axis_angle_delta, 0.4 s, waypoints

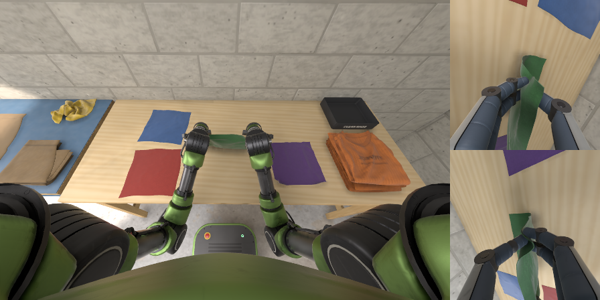R 543 -121 158, 37 -1 -93, -92 10 -37, 0, tips 0 -4 141, 12 5 144, -12 5 144. L 555 102 147, 37 -1 -93, 92 8 37, 0, tips 0 3 145, 12 -2 146, -12 -4 147. Base. Head 0 58. Camera 102 0 771, 53 0 -85, 0 -100 0

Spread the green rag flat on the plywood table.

right position: -5.6 0.0 -5.3; rotation: 0.03 -1.00 -0.01 2.9; thumb: 0.0 1.5 -0.8; index: 0.0 -1.2 -0.6; middle: 0.0 -1.3 -0.6
left position: -5.1 0.1 -4.9; rotation: 0.01 -1.00 0.02 2.9; thumb: 0.0 -2.4 -1.5; index: 0.0 2.0 -1.1; middle: 0.0 2.1 -1.1
base: 0.0 0.0 0.0
